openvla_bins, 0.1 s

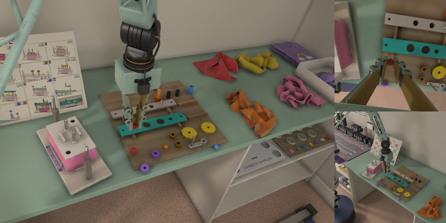R -115 36 958, -13 73 67, 89 -21 40, 19. Base. Camera 780, 14 -74 -66

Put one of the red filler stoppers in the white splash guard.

108 123 122 127 129 130 0 128 128 128
